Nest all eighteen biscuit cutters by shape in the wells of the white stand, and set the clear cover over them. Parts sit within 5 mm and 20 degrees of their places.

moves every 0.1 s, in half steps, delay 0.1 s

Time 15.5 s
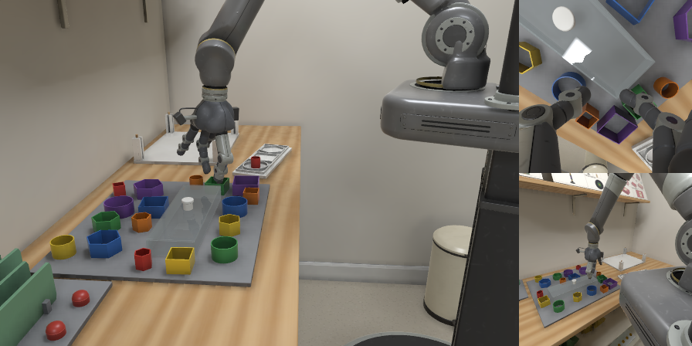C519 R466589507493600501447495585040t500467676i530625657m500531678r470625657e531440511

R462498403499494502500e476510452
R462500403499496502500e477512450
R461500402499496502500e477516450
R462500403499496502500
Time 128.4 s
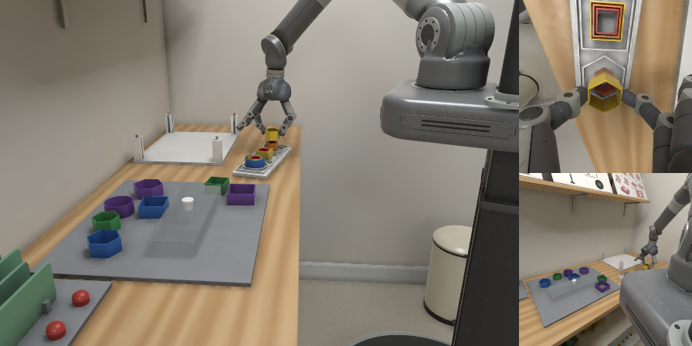C519 R509593622495600502406495534042t500465676i530609669m500530678r470609669e568462567

hold
hold
R500506500
R499514502498500499500
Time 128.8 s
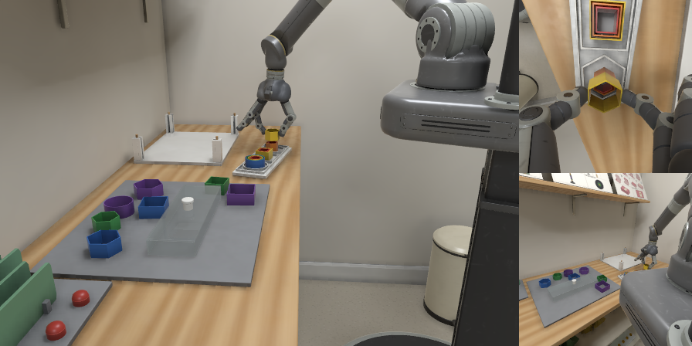C519 R509593622495600502406495534042t500465676i530609669m500530678r470609669e568462567

R497518501
R497520501
R500524500
R500526500
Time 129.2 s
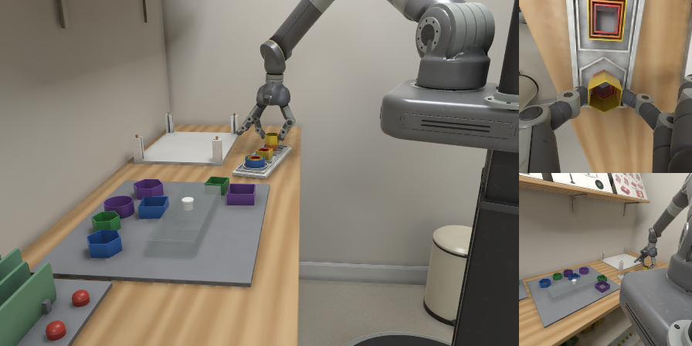C519 R509598622496600501406495534042t500465676i530609669m500530678r470609669e566465569

R500524500
R500522500500498500500
R500516500
R500510500
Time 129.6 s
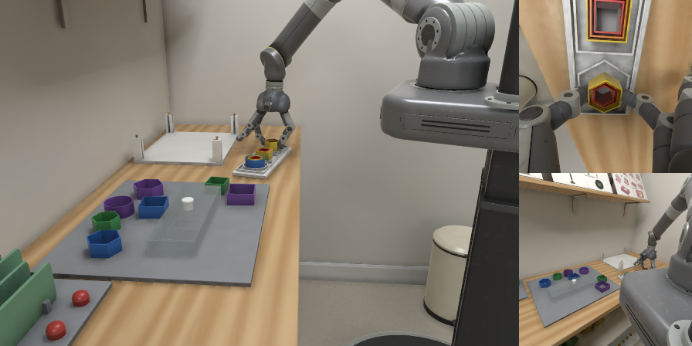C519 R509603622496600501406496533042t500465676i530609669m500530678r470609669e565468570

R500506500
hold
hold
Rt500503499i500505497m500496499r500505497
Rt500501500i500502499m500499500r500502499
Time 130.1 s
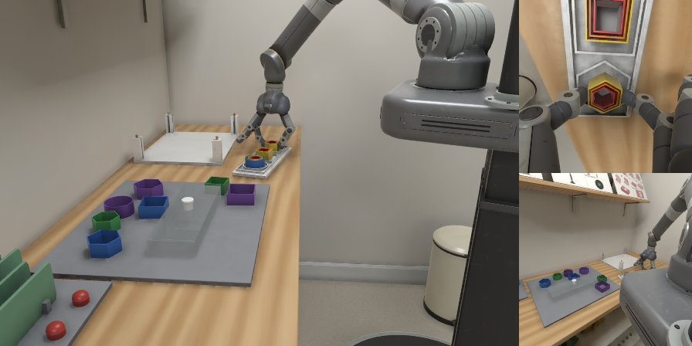C519 R509604622496600501406495533042t500465676i530609669m500530678r470609669e565469570

Rt500499500i500499500m500501500r500499500
Rt500498500i500498501m500502500r500498501
Rt500496500i500498501m500503500r500498501
Rt500495500i500497502m500504500r500497502
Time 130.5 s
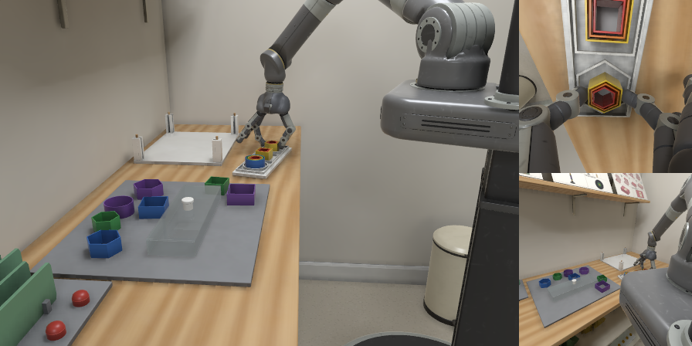C519 R509604622495600501406495533046t500463676i530609669m500533678r470609669e565469570

Rt500492500i500506496m500510500r500506496
Ri500512491r500512491
Ri500513490r500513490
Ri500510492r500510492
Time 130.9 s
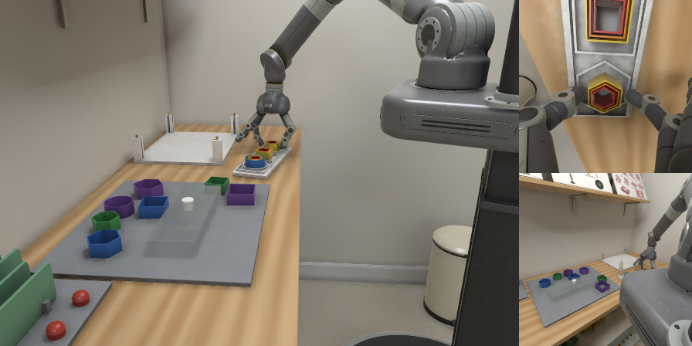C519 R509604622496600501406495533061t500457676i530616664m500541678r470616664e565469570

R500496500i500506495r500506495
R500480500i500504497
R501460498
R499436494r500501499
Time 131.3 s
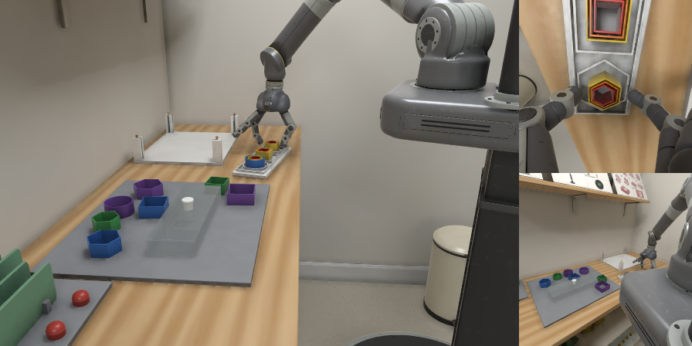C519 R509599622495600501406495533064t500455676i530624658m500542678r470624658e566466569

R491422485497502501500
R469436459
R452462434
R440484415
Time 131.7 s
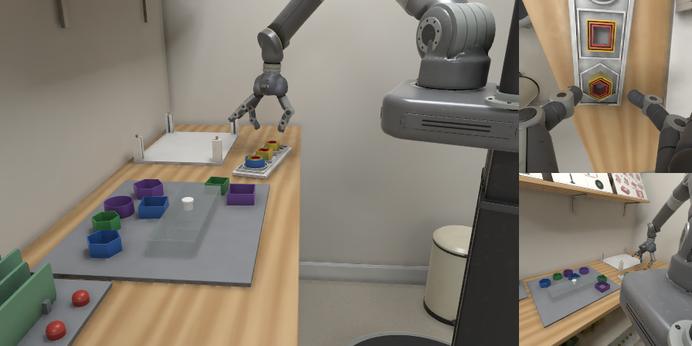C519 R503586614495600500406495534064t500455676i530624657m500542678r470623658e565456562

R436494410497502501500
R436500410e467488474
R438500411
R436500410497500501500
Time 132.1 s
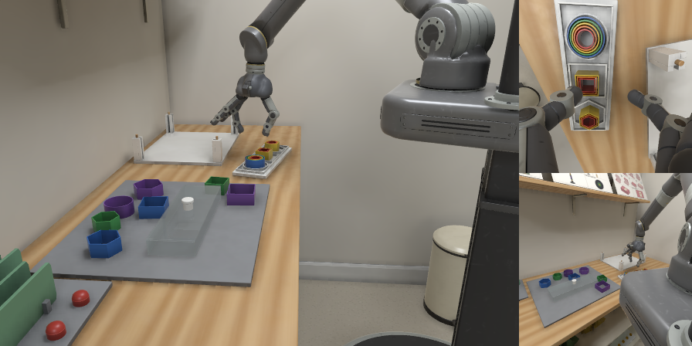C519 R489586594495600499406495535064t500455676i530624657m500542678r470623658e557452556

R436500407
R436500410499502502500
R438500411499502502500
R436500410497500501500
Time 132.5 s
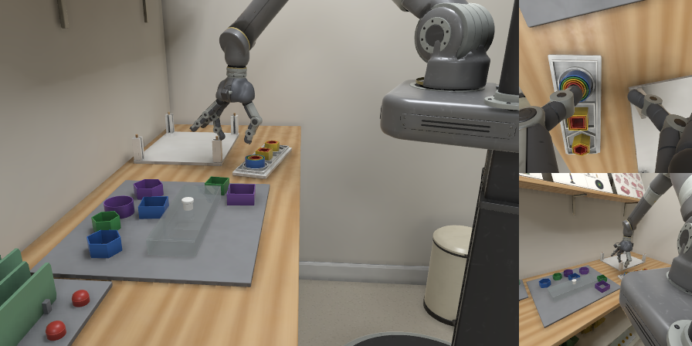C519 R475586574494600498407495536064t500455676i530624657m500542678r470623658e547450548

R436500410497500501500
R438500411e461504468
R438498411499502502500
R438500411
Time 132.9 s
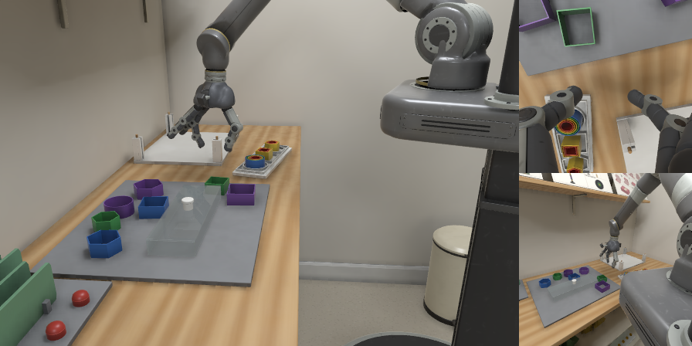C519 R461586554494600497407495537064t500455676i530624657m500542678r470623658e538451540

R436500410497500501500
R436500410497500501500
R436500410499502502500
R438500408
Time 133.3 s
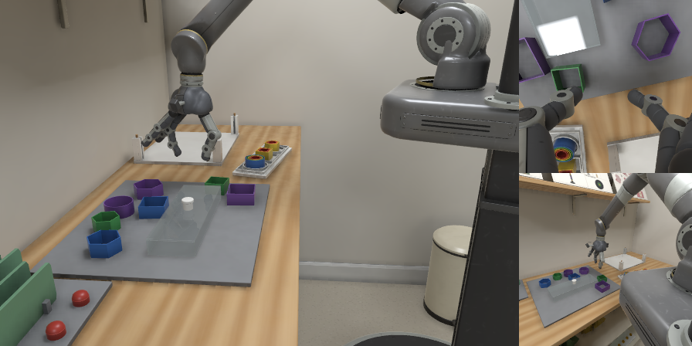C519 R449586536494600496408496538064t500455676i530624657m500542678r470623658e530454533

R436498410498500503500
R438500411
R438500411499502502500e462530459
R436500410499502502500e462532459
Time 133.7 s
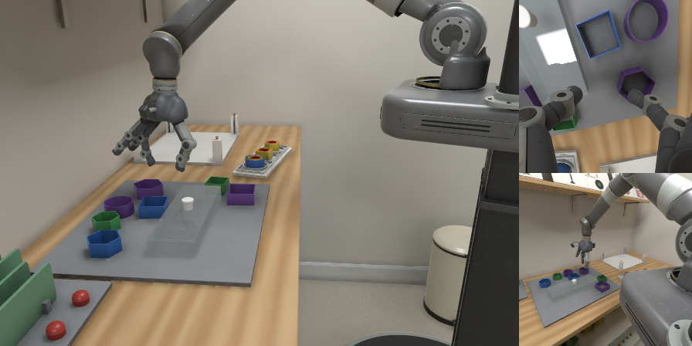C519 R433586514493600495408495539064t500455676i530624657m500542678r470623658e519460520

R436500410
R438498411498500503500
R438500411
R438500411
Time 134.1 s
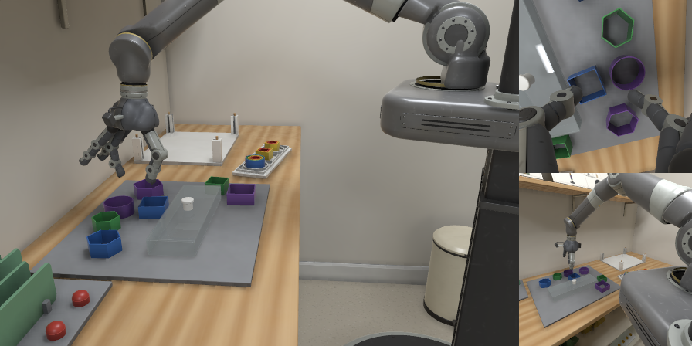C519 R419586494492599494408495540064t500455676i530624657m500542678r470623658e510468509

R440508415499502502500
R455530436
R473550464
R488548485498500503500
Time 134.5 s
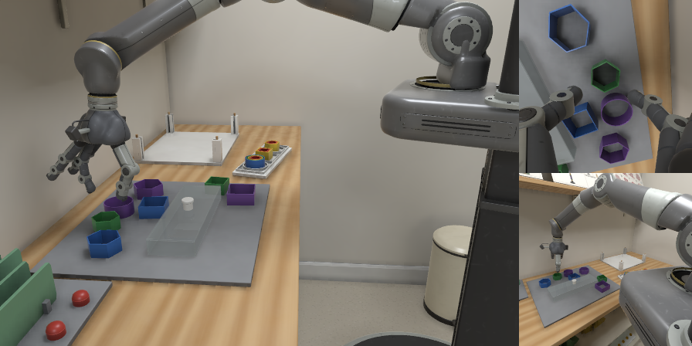C519 R409592480492599494409495540064t500455676i530624657m500542678r470623658e503481498

R498534496
R499516502
hold
hold
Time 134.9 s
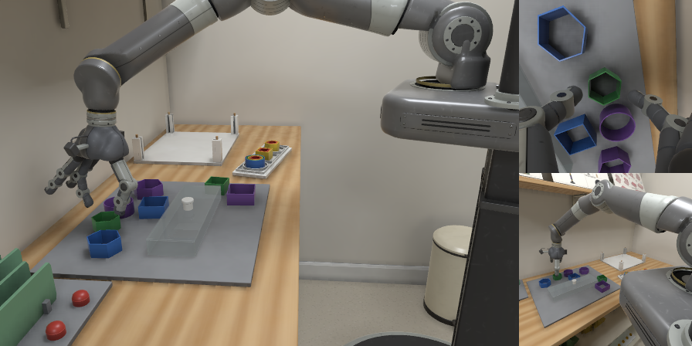C519 R409597479491599493409495541064t500455676i530624657m500542678r470623658e503484498

R502498501
hold
R500502500
R502512501
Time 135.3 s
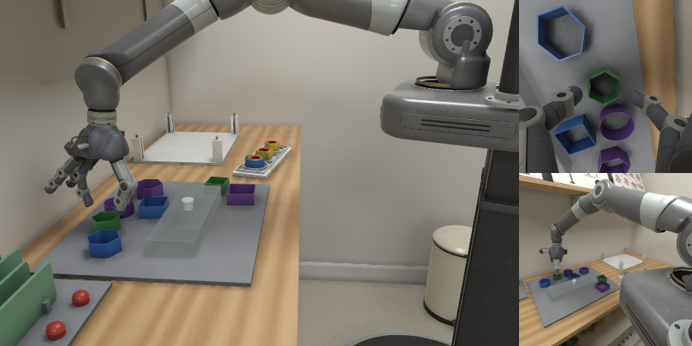C519 R409597479491599493409494541064t500455676i530624657m500542678r470623658e503484499

R502522501
R502528501
R500530500
R500526500
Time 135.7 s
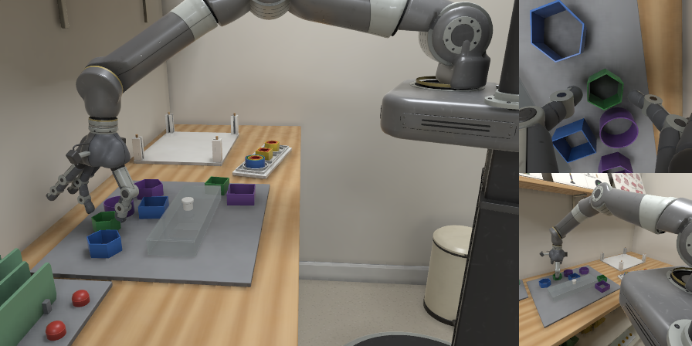C519 R409602479491599493409495540064t500455676i530624657m500542678r470623658e502487498

R500518500
R500510500
hold
hold
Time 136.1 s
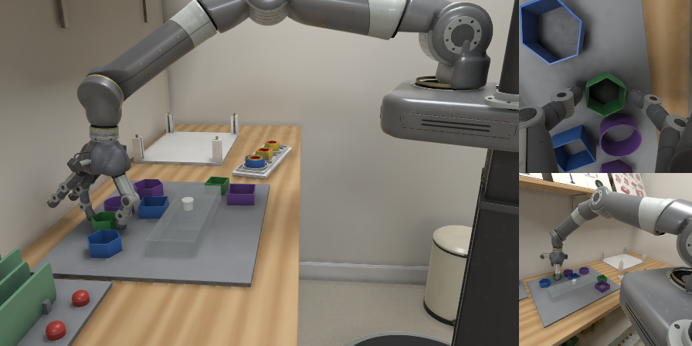C519 R409605479491599493409494541064t500455676i530624657m500542678r470623658e501489498

hold
Rt500505500m500495500
hold
Rt500505500m500495500
Rt500505500m500495500
Rt500505500m500495500
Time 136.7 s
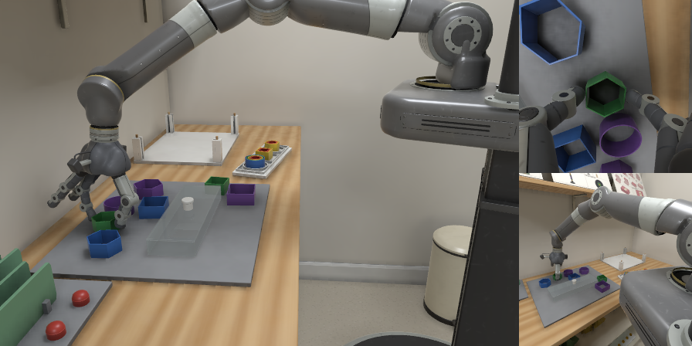C519 R409605479491599493409494541055t500460676i530624657m500538678r470623658e501489498

Rt500505500m500495500
Rt500502499m500497499r500501499
Rt500503499i500496504m500495498r500498502
R502490501t500502499i500493506r500495504
R502472501t500504499i500493506m500494499r500495504
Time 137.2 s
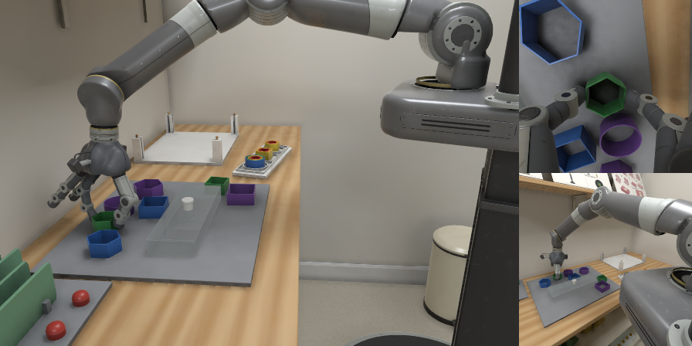C519 R409605479491599493409494540051t500462676i530623659m500535678r470622660e501489498

R501448503i500494505r500496503
R501426506
R517424522i500497502r500501499
R538438552e529434547
